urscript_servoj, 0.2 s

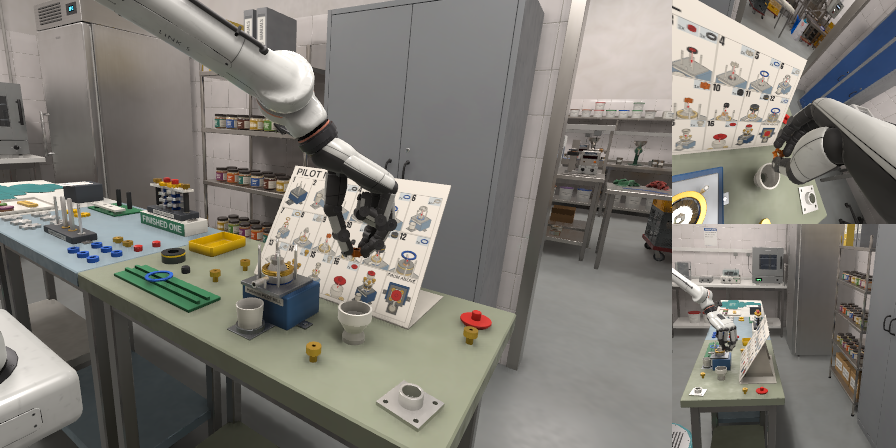R joints 30 4 113 -19 30 8, 571 -291 167, 1 -2 -100, 80 -60 2, 12, tips 21 49 176, 34 85 178, 9 79 178, -15 61 79, -31 60 72. Torso joints 514. Base. Camera 3 -631 371, 80 55 -25, 57 -82 5
servoj([0.5189, 0.0675, 1.9668, -0.3388, 0.5247, 0.1470])
rq_move(233)
set_thumb([0.021, 0.049, 0.176])
set_index([0.034, 0.085, 0.178])
set_middle([0.009, 0.079, 0.178])
set_ring([-0.015, 0.061, 0.079])
set_little([-0.031, 0.060, 0.072])
set_torso([0.514])
set_base([0.000, 0.000, 0.0000])

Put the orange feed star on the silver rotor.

servoj([0.5280, -0.0004, 2.0044, -0.0910, 0.5573, -0.2153])
rq_move(254)
set_thumb([0.022, 0.057, 0.174])
set_index([0.033, 0.079, 0.176])
set_middle([0.009, 0.078, 0.176])
set_ring([-0.014, 0.061, 0.079])
set_little([-0.031, 0.059, 0.072])
